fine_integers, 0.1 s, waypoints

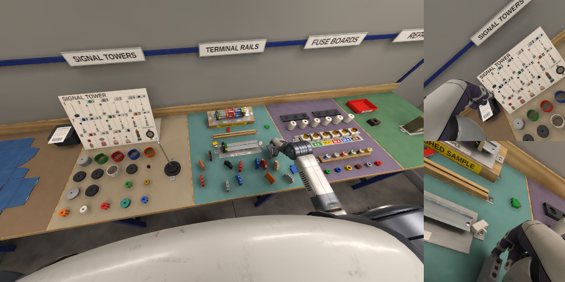R 470 -390 35, 1 7 -100, 97 -24 0, 29, tips 15 16 124, 15 77 125, 6 44 72, -10 40 64, -21 39 58. L 378 506 522, 0 0 -100, -100 0 0, 96, tips 15 12 123, 21 -106 124, 4 -106 125, -13 -107 122, -28 -104 102. Base. Head -9 54. Camera 122 -11 703, 58 -9 -81, -15 -99 0
47039,-38980,3493,-24332,-19116,-835,2915,1532,1596,12417,1527,7661,12538,610,4362,7178,-974,4019,6366,-2114,3937,5793,37809,50575,52186,-22205,22224,0,9600,1502,1198,12309,2112,-10565,12424,398,-10619,12530,-1256,-10691,12154,-2815,-10436,10223,0,0,0,-1488,9498

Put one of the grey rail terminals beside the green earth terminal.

47042,-38981,3496,-24222,-19316,-896,1489,1599,2670,12322,1602,6660,12447,610,4361,7001,-977,4023,6184,-2054,4033,5601,37810,50577,52182,-22208,22220,0,9600,1502,1197,12309,2112,-10565,12424,398,-10619,12530,-1256,-10691,12154,-2815,-10436,10223,7,44,0,-1464,9497
